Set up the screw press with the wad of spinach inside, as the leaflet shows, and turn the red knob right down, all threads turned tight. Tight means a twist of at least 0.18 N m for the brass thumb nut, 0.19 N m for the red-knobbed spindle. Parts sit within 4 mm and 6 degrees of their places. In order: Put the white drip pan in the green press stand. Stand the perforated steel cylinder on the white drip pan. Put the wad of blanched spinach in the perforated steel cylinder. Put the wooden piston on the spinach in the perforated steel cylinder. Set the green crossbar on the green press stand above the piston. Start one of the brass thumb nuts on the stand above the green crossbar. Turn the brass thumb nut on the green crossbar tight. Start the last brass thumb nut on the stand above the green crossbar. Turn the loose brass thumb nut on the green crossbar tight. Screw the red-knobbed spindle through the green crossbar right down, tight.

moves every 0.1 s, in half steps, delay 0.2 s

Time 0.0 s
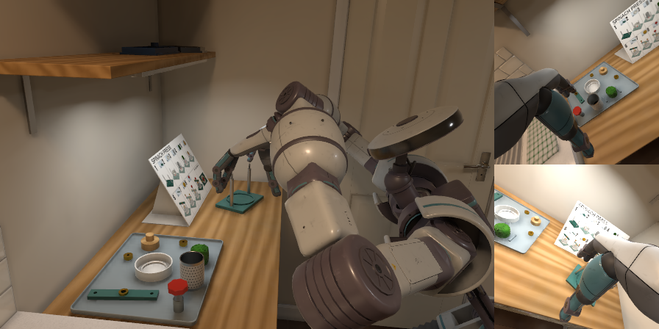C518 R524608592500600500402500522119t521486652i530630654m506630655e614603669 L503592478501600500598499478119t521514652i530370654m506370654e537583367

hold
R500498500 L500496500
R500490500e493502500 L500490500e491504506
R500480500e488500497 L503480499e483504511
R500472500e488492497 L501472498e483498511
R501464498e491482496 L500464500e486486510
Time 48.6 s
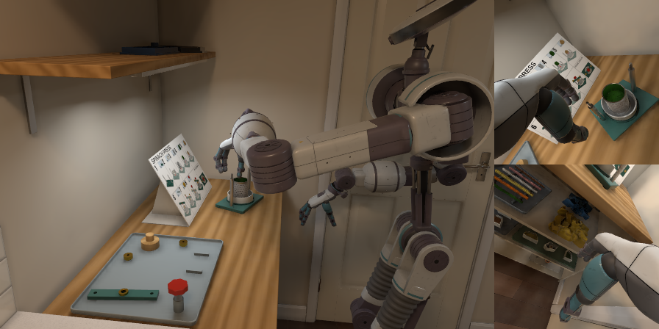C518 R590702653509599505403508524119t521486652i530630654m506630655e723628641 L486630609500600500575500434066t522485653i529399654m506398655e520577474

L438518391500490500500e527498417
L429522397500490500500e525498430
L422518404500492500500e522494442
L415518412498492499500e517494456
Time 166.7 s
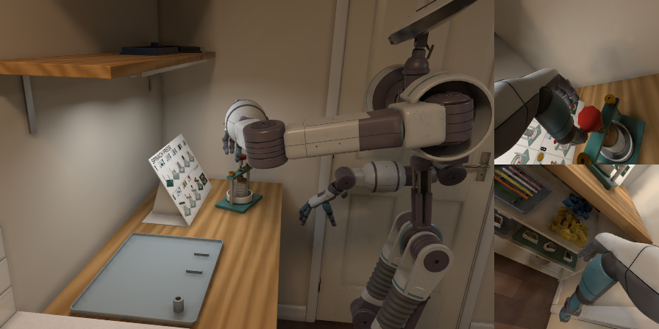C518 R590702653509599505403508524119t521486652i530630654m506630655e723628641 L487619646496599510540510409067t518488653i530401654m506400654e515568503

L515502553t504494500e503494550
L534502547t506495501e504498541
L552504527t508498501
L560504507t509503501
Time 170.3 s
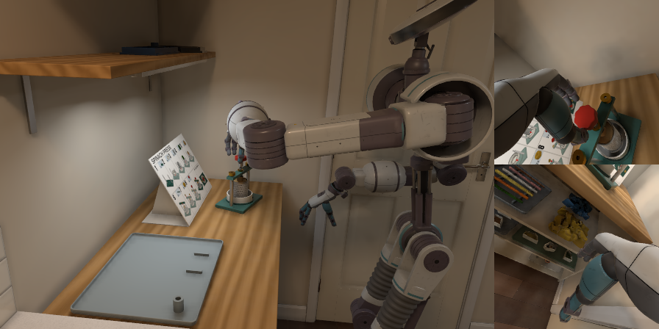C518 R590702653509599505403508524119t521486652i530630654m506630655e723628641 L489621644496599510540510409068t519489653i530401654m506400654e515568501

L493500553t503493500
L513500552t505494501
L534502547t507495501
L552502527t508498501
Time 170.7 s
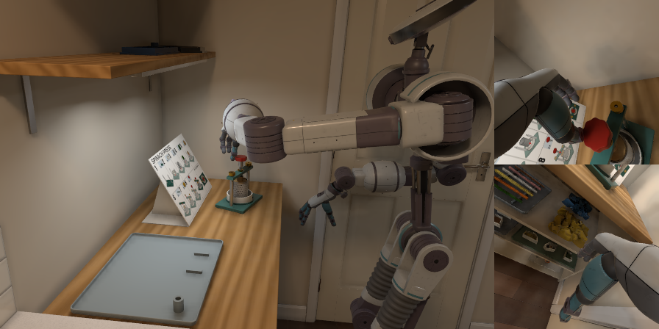C518 R590702653510599505403508524119t521486652i530630654m506630655e723628641 L486621654496599509539510409061t515482652i530401654m506400654e515567511

L559502506t509503501
L555504482t507507501e497502476
L543504461t505510501
L523504448t501510500
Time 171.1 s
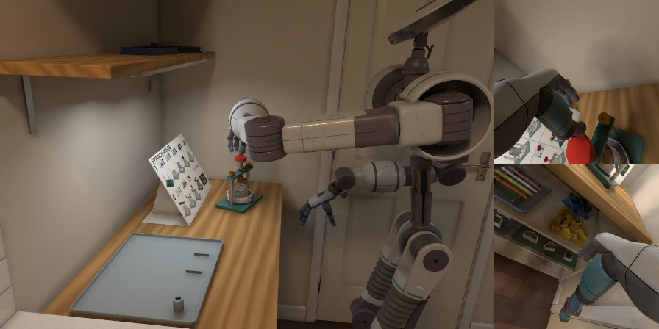C518 R590702653509599505403508524119t521486652i530630654m506630655e723628641 L497621657496599509539510409055t524476653i530401654m506400654e515568513

L505502446t498509500
L485502451t496506500
L467502459t494503500
L456504476t493500499
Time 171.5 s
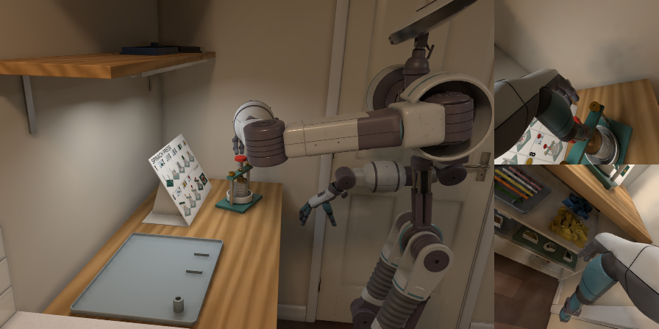C518 R590702653509599505403508524119t521486652i530630654m506630655e723628641 L499621647495599510540511409066t527487654i530401654m506400654e515568502

L448502492t494497499e499490497
L451502515t495494499e498488521
L459502533t497493500
L477506545t500493500
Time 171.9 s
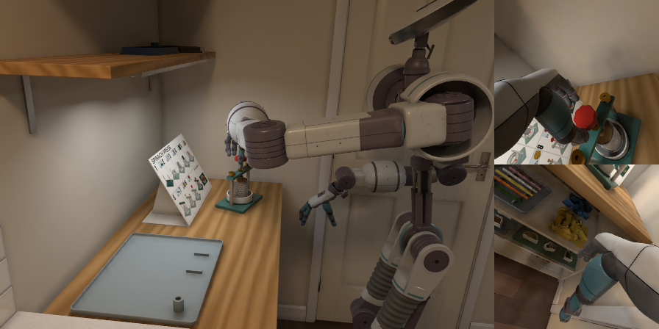C518 R590702653509599505403508524119t521486652i530630654m506630654e723628641 L489621645496599510540511409068t519489653i530401654m506400654e515567501

L493502553t503493500
L515500553t505494500
L535502545t507495501
L553502528t508498501
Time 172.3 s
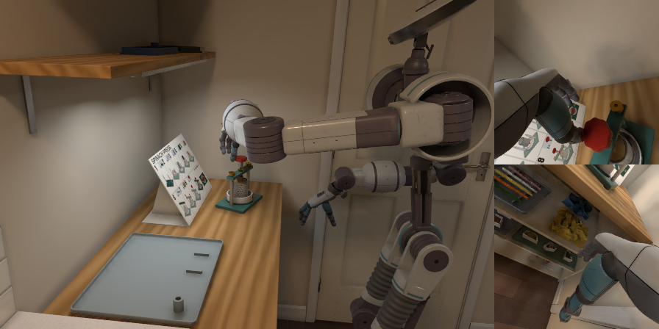C518 R590702653510599505403508524119t521486652i530630654m506630655e723628641 L486622654496599509539510409060t515481652i530401654m506400654e515567511

L560504504t509503501e501500498
L555504482t507507501
L543504461t504510501
L523506448t501510501
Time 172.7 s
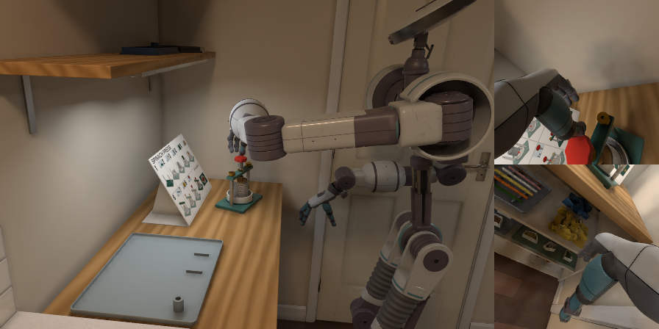C518 R590702653509599505403508524119t521486652i530630654m506630655e723628641 L497621657496599509539510409054t525475653i530401654m506400654e515567513

L503502445t498508500
L483500450t496507500
L473502458t493504500
L478502476t493501500
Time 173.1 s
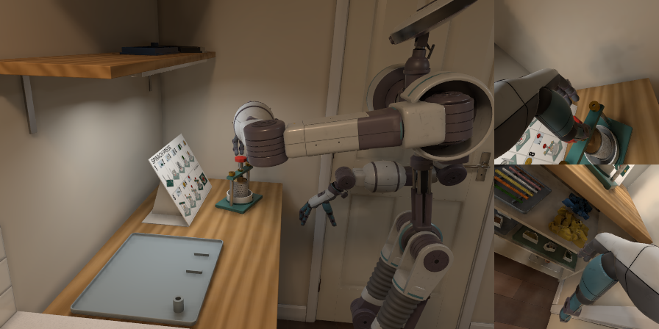C518 R590702653509599505403508524119t521486652i530630654m506630655e723628641 L499622647495599510540511409066t528487654i530401654m506400654e515569502

Lt494498500
L500502500t496497500
Lt497496500
Lt498495499
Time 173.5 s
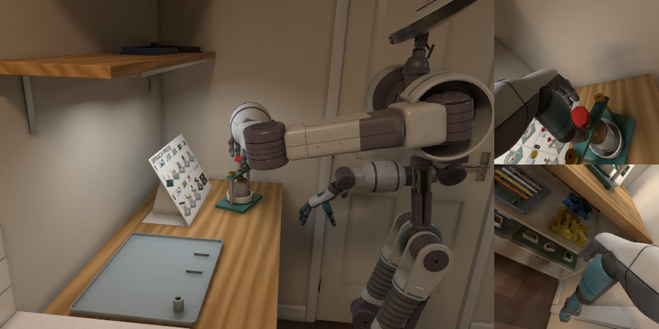C518 R590702653509599505403508524119t521486652i530630654m506630655e723628641 L496622644496599510540511409067t520488654i530401654m506400654e515569499

Lt499494499
L487500501t500494499e496490502
L466498501t501494500
L452498511
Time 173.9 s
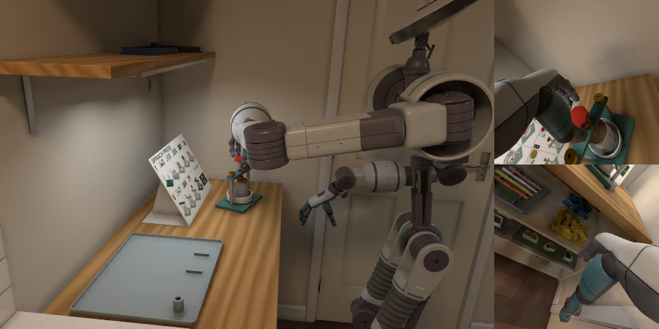C518 R590702653509599505403508524119t521486652i530630654m506630655e723628641 L496622643496599510540510409066t520487653i530401654m506400654e515568499

L452498525t501492500
L467500543t502491500
L483500554t503491500
L505500557t505493500
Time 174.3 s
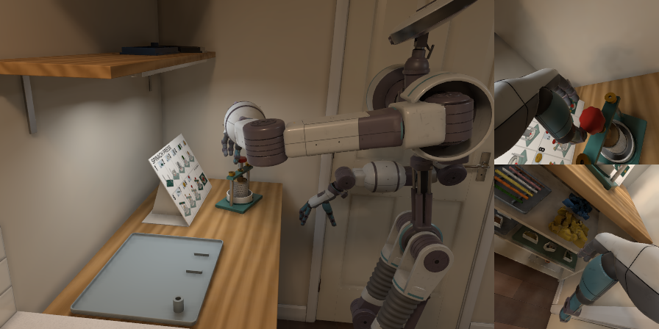C518 R590702653509599505403508524119t521486652i530630654m506630655e723628641 L486622647496599509540510409064t518485653i530401654m506400654e515567505

L526500551e505496547
L543500536t507499501
L554500517t507503501
L556504492t506506501
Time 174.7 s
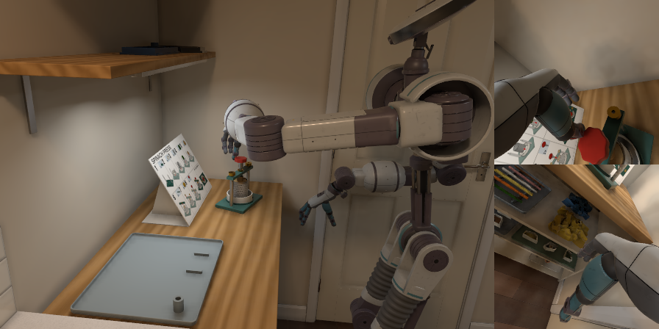C518 R590702653509599505403508524119t521486652i530630654m506630655e723628641 L490622658496599509539510409054t520475653i530401654m506400654e515566514

L548504472t504508501
L531502458t501510500
L513502448t498509500e496498449
L494500448t496507500
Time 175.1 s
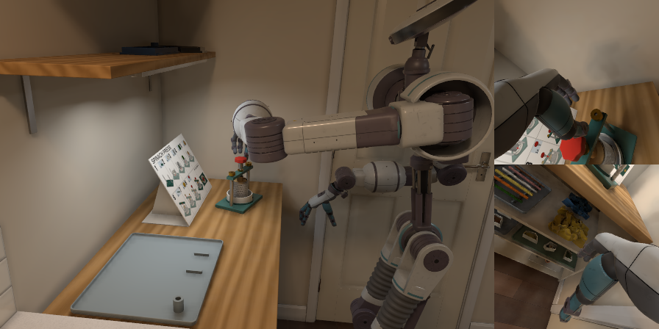C518 R590702653509599505403508524119t521486652i530630654m506630655e723628641 L500622654496599510540511409058t527479653i530401654m506400654e515568509

L476500453t494505500
L458502465t493502500
L449502483t493499500
L448502506t494496500
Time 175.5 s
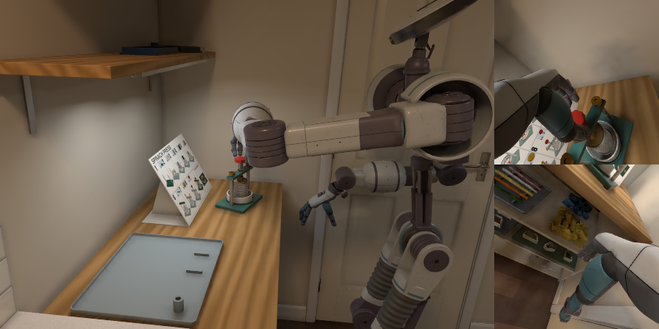C518 R590702653509599505403508524119t521486652i530630654m506630655e723628641 L496622644496599510540511409068t524489653i530401654m506400654e515568500

L454500525t497495500
L469500539t499494500e500492543
L484500549t502493500e502492552
L505500554t504494500e503496553
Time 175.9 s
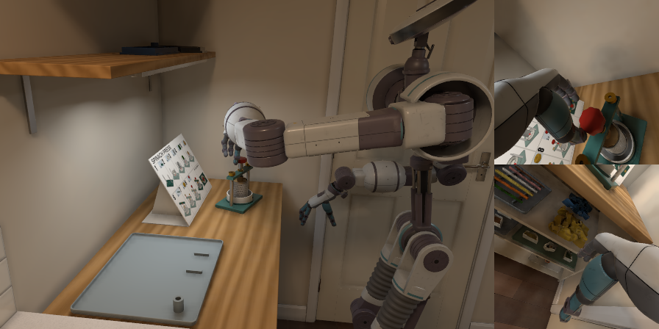C518 R590702653509599505403508524119t521486652i530630654m506630655e723628641 L487623647496599509540510409066t516487653i530401654m506400654e515567505

L524502550t506495500
L542502538t507497500
L557502519t508501500
L559502494t508505500
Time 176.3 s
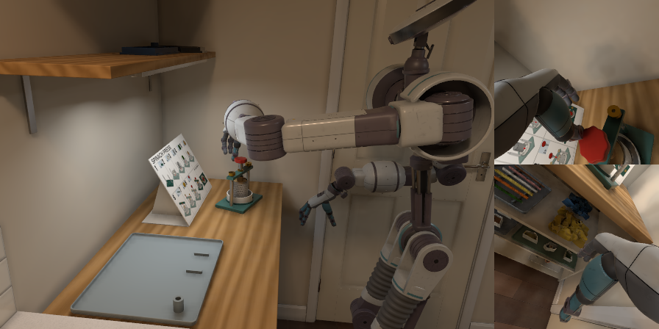C518 R590702653510599505403508524119t521486652i530630654m506630655e723628641 L489623657496599509539510409056t516476652i530401654m506400654e515567514

L551504471t506509501
L531502453t503510501e495500453
L512502446t500510501
L494502448t498507500
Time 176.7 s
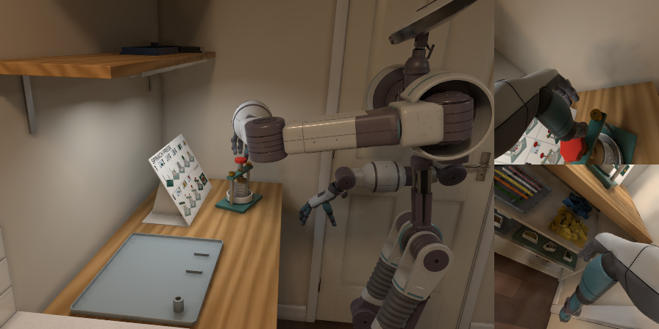C518 R590702653509599505403508524119t521486652i530630654m506630655e723628641 L500623654496599510540511409059t527480653i530401654m506400654e515568509

L476504453t495505500
L473502465t494502500
L483500482t493499500
Lt495497500
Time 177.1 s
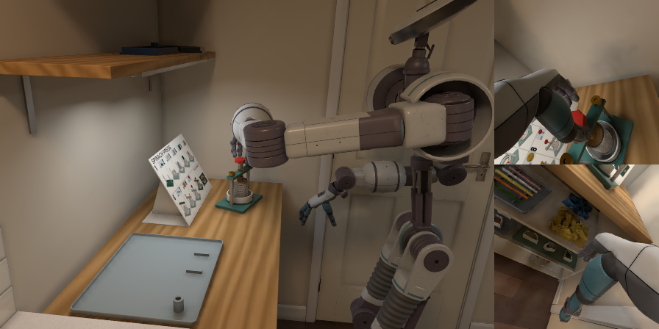C518 R590702653509599505403508524119t521486652i530630654m506630655e723628641 L497623644496599510540511409068t525489653i530401654m506400654e515568500

Lt497497500
Lt498496500
Lt499495500
L497500501t500495500
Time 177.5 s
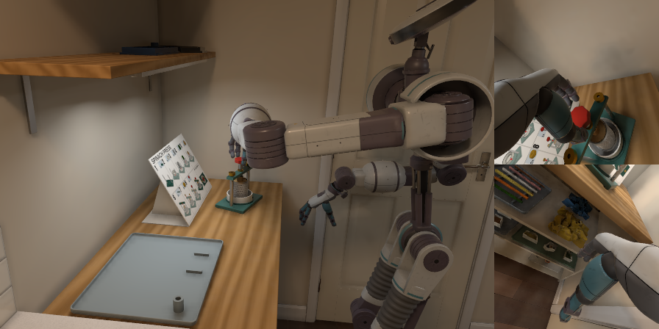C518 R590702653509599505403508524119t521486652i530630654m506630655e723628641 L496623644496599510540510409066t520487653i530401654m506400654e515568499

L477502502t500494500
L458502505t500494500
L450502517t500492500e499490523
L458502534t501491500
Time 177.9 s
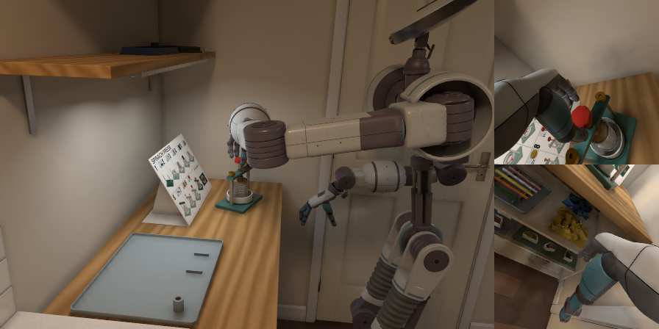C518 R590702653509599505403508524119t521486652i530630654m506630655e723628641 L492623643496599509540510409067t520488653i530401654m506400654e515568500

L473500547t503491500
L494502556t504492500
L515502553t505494500
L535502545t506497500
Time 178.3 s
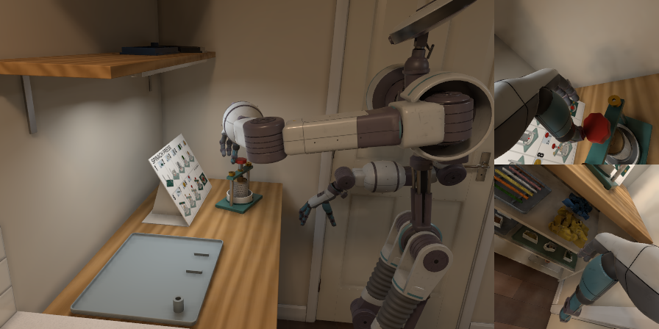C518 R590702653510599505403508524119t521486652i530630654m506630655e723628641 L486623652496599509539510409060t517481653i530401654m506400654e515567509

L550502526t506501500
L557502505t506504500e498500499
L553502482t505508501
L542502463t503510501
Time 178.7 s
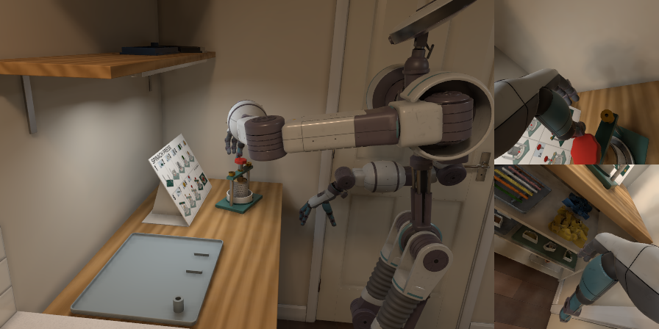C518 R590702653510599505403508524119t521486652i530630654m506630655e723628641 L495624658496599509539510409053t523474652i530401654m506400654e515567514

L523504451t500509501
L504504447t497507500
L483502450t496505500
L467502456t494504500e498490460
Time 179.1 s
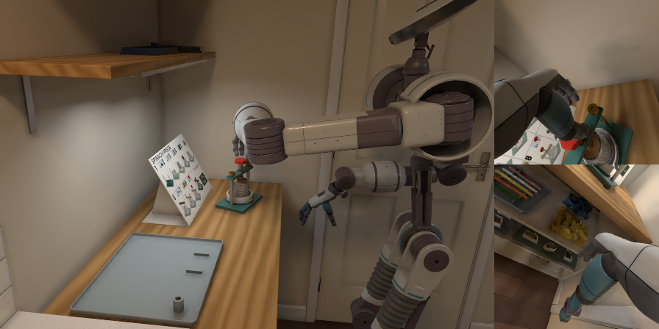C518 R590702653509599505403508524119t521486652i530630654m506630655e723628641 L500624650496599510540511409062t528483654i530401654m506400654e515568505

L453502473t493501500
L447502493t493498499
L451504515t495495499
L461502534t497494499
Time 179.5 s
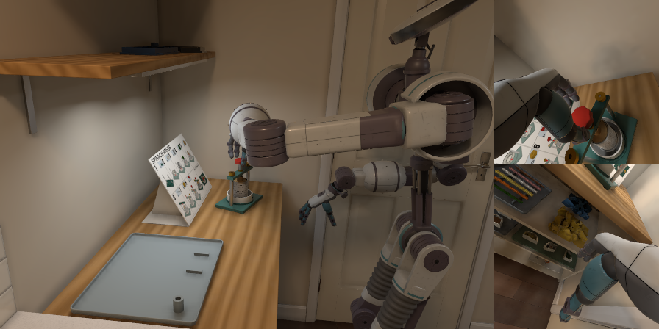C518 R590702653509599505403508524119t521486652i530630654m506630655e723628641 L492624643496599510540511409068t521489653i530401654m506400654e515567500

L476500547t500494500
L492500555t503493500
L513502552t505494501e503496550
L534502547t507495501
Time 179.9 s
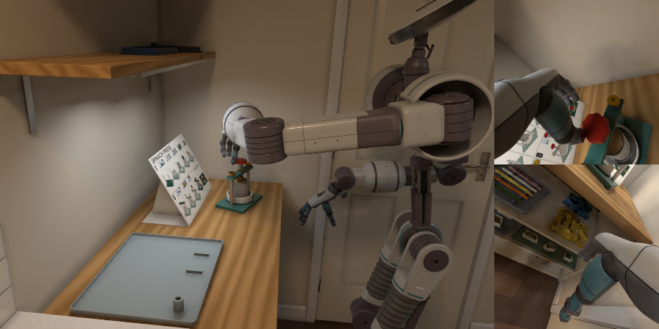C518 R590702653510599505403508524119t521486652i530630654m506630655e723628641 L486624652496599509540510409064t515485652i530401654m506400654e515567509

L552502527t509499501
L559504506t509503501
L554504481t508508501
L543504461t505510501
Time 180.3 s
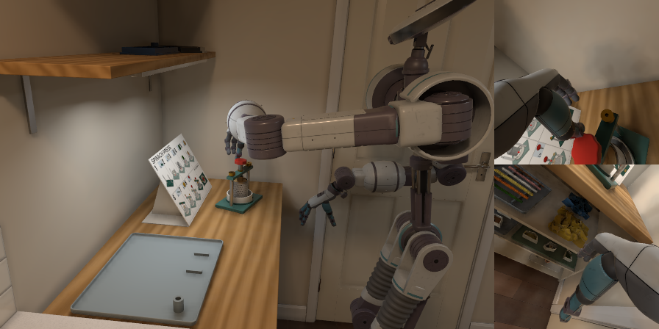C518 R590702653509599505403508524119t521486652i530630654m506630655e723628641 L494624658496599509539510409053t521474653i530401654m506400654e515567514

L522502450t501510501
L505502446t498509500e497496447
L486502450t496506500
L471500457t494503500
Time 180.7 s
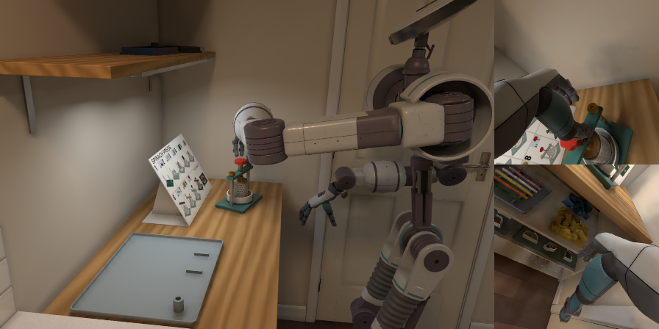C518 R590702653509599505403508524119t521486652i530630654m506630655e723628641 L500624649496599510540511409063t528484654i530401654m506400654e515568505

L471504464495500497500t494500500
L481504471491494496500t495498500
L505506489489466495500t498497500e506538516
L522506503490434493500t500496500e513562545
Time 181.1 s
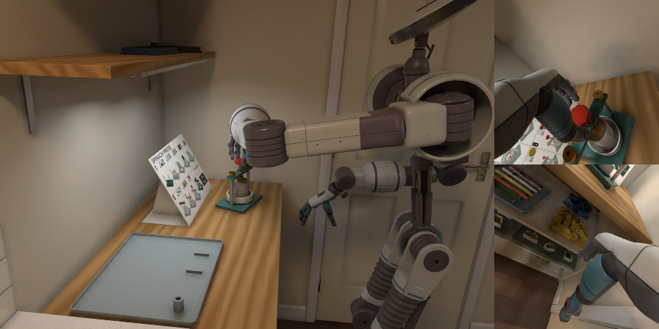C518 R590702653509599505403508524119t521486652i530630654m506630655e723628641 L495625641497600507542507409066t521487654i530401654m506400654e514566499

L519506511493414493500e512546565
L502492511495416497500e508512570
L498500506496446499500e505504549
hold
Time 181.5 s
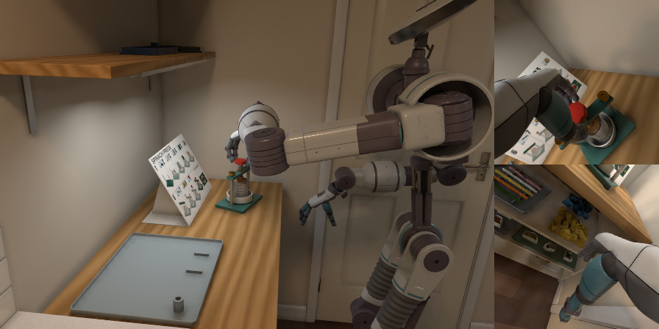C518 R590702653509599505403508524119t521486652i530630654m506630655e723628641 L498625642501600501582500443063t521484654i530401654m506400654e517575510

L499500497499496502500
hold
L500500500
Lt500499500i500502500m500502500
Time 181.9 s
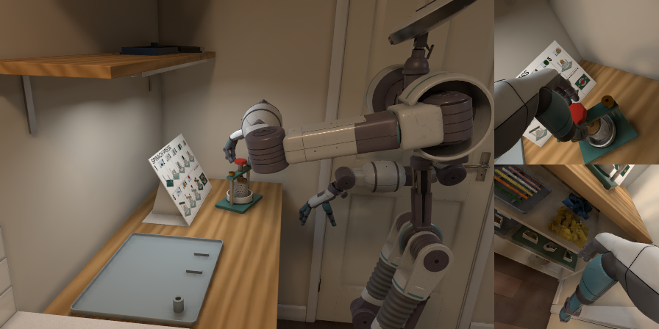C518 R590702653509599505403508524119t521486652i530630654m506630655e723628641 L498625642500600500587500451063t521483654i530401654m506400654e517576512

Lt500495500i500505500m500505500
Lt500492500i500508500m500508500
L500500500500502500500t500490500i500510500m500510500
Lt500489500i500510500m500510500
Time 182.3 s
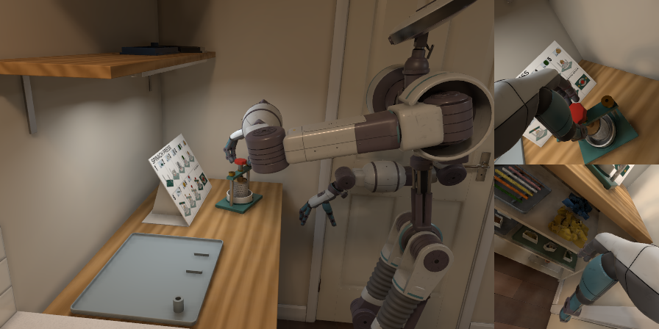C518 R590702653509599505403508524119t521486652i530630654m506630655e723628641 L498625642500600500587500451053t521479654i530406654m506405654e517575512

L500500500500504500500t500498499i500501500m500499500
L500502500500508500500t501493498i500503499m500500499
L500502500500516500500t501486497i500507498m500502498
L500500500500524500500t501485497m500504498
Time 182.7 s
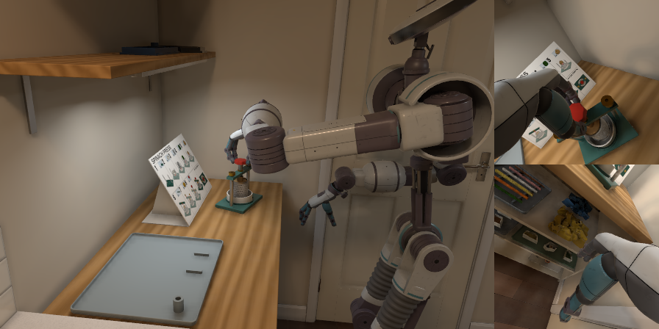C518 R590702653509599505403508524119t521486652i530630654m506630655e723628641 L498626642500600500585500448045t522475653i530410655m506409655e517575512

L500498500500534500500t500484497i499510498m500507499
L500498500500542500500e496490471
L500498500500544500500m501506499
L501500498500544500500t497484497
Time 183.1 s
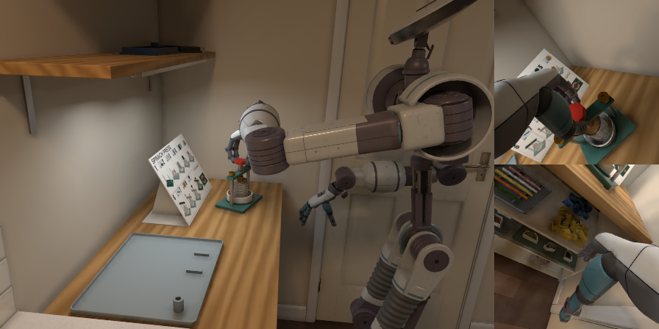C518 R590702653509599505403508524119t521486652i530630654m506630655e723628641 L498626642500600499571500430043t524474653i530412654m505411654e516574508

L501500498501546498500
L499500497501544498500
L497500498501528498500t494485497e498492489
hold
